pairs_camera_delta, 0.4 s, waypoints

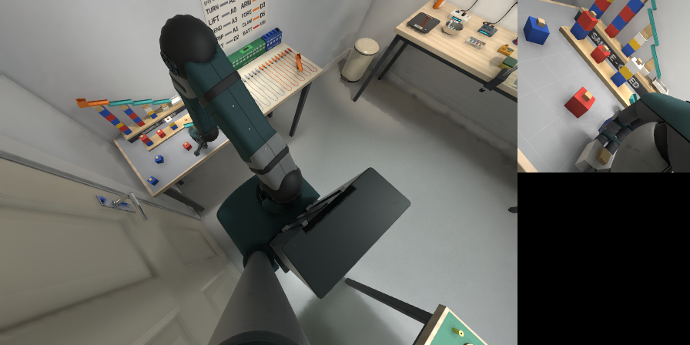R -283 -143 871, 2 33 94, -76 -60 23, 25, tips 15 27 124, 21 67 125, 4 67 125. Base. Camera 1583, 0 -36 -93

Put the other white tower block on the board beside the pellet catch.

position x=-40 y=-70 z=-36 grip=-15 thumb thumb_x=+2 thumb_y=+18 thumb_z=-5 index index_x=+0 index_y=-11 index_z=-3 middle middle_x=+0 middle_y=-5 middle_z=-2 | base forward=+0 left=+0 turn_left=+0.0
